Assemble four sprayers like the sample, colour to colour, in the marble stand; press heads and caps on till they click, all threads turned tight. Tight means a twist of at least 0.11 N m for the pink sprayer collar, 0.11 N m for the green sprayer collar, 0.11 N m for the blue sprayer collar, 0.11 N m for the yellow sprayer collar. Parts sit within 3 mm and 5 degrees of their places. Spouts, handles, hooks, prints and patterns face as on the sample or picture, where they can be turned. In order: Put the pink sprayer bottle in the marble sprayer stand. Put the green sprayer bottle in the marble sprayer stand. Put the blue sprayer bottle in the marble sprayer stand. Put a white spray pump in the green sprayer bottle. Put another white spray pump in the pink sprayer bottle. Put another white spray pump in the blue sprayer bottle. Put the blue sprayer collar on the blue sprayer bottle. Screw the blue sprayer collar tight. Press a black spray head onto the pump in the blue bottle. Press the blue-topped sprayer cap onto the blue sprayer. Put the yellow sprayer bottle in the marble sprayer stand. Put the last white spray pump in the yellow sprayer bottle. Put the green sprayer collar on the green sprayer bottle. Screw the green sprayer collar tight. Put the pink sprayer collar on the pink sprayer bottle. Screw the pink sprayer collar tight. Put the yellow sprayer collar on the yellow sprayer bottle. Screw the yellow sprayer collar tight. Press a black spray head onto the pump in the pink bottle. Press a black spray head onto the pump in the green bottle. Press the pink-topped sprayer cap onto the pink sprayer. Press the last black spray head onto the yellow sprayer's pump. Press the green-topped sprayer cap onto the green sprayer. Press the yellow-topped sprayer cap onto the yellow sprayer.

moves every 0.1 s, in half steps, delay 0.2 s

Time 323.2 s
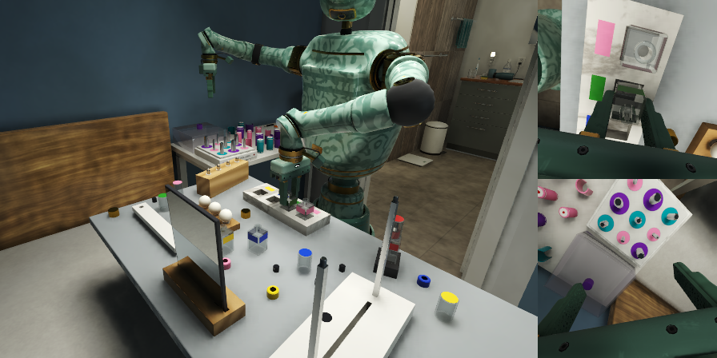C523 R438556599500600500509500400110e486517652 L516606452501600500426500433035e568526410

hold
L502496502
L502476502
L500454500
L500442498
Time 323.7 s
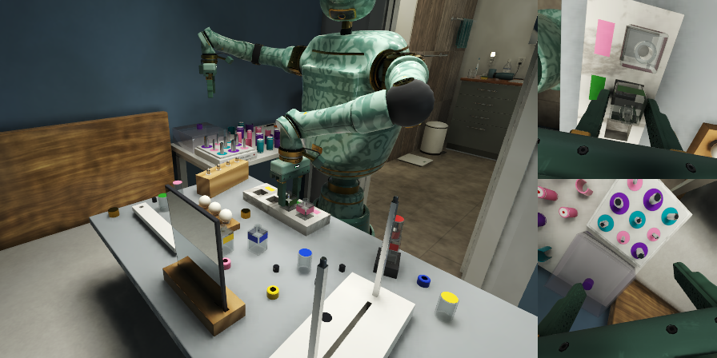C523 R438556599500600500509500400110e486517652 L516606452501600500426500433045e568526410

L498438492500498500500
L487446473500494500500
L473458447500492500500
L464470428500492500500
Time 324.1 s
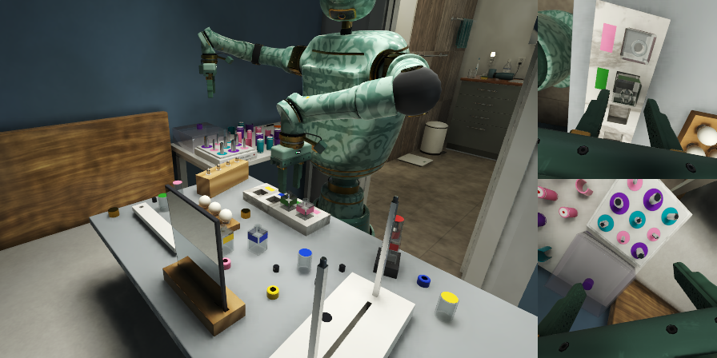C523 R438556599500600500509500400110e486517652 L516595452500600500426500433045e570520409

L458476418500492500500
L455484414500492500500
L455492412500490500500e484496505
L455502412500490500500
